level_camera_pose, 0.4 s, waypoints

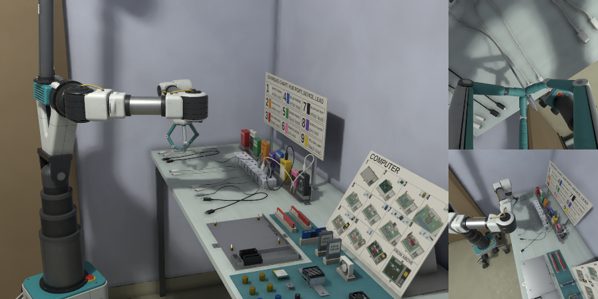R -167 726 2131, 0 100 1, -76 1 -65, 1, tips 0 -2 167, 9 5 167, -8 4 166. Base. Camera 796, 0 31 95, 100 -1 0
R458681783500600501424501435001t500500500i500500500m500500500 B500500500

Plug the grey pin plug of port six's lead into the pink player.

R469659769502600501424503435000t500502499i497498499m502499499
